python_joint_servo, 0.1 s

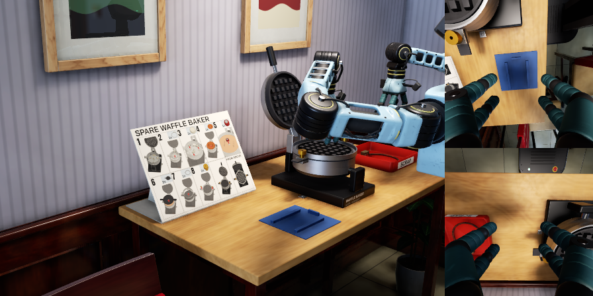R joints 114 64 -90 124 -69 102 152, 369 -219 262, 0 0 -100, -1 100 0, 60, tips 18 -38 131, 19 38 131, -19 38 131, -19 -38 131. L joints 101 61 -76 123 -72 106 -121, 370 211 260, 0 0 -100, -99 12 0, 60, tips 19 38 131, 19 -38 131, -19 -38 131, -19 38 131. Torso joints 663. Base. Camera -490 1503 664, 68 -68 -28, -71 -71 1
right.servo_j([1.984, 1.109, -1.564, 2.158, -1.206, 1.774, 2.651])
right.gripper.move(0.060)
right.move_thumb(0.018, -0.038, 0.131)
right.move_index(0.019, 0.038, 0.131)
right.move_middle(-0.019, 0.038, 0.131)
right.move_ring(-0.019, -0.038, 0.131)
left.servo_j([1.759, 1.067, -1.324, 2.154, -1.262, 1.855, -2.115])
left.gripper.move(0.060)
left.move_thumb(0.019, 0.038, 0.131)
left.move_index(0.019, -0.038, 0.131)
left.move_middle(-0.019, -0.038, 0.131)
left.move_ring(-0.019, 0.038, 0.131)
torso.move(0.663)
base.move(0.000, 0.000, 0.000)

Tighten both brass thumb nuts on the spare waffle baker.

finish()
